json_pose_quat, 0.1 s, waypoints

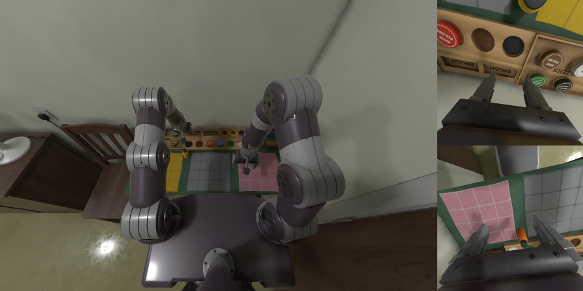R 326 -127 152, 0 0 -100, 0 100 0, 94. L 576 204 95, 33 -1 -94, -2 100 -1, 58. Base. Head 0 58. Camera 12 0 845, 53 0 -85, 0 -100 0
{"right": {"position": [0.326, -0.127, 0.152], "rotation": [0.001, 0.000, -1.000, 0.000], "gripper": 0.094}, "left": {"position": [0.576, 0.204, 0.095], "rotation": [0.170, -0.010, 0.985, -0.004], "gripper": 0.058}, "base": [0.000, 0.000, 0.000], "head": [0.002, 1.010]}

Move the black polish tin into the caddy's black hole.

{"left": {"position": [0.591, 0.269, 0.096], "rotation": [0.158, -0.067, 0.985, 0.010]}, "base": [0.000, 0.000, 0.001], "head": [0.014, 0.999]}
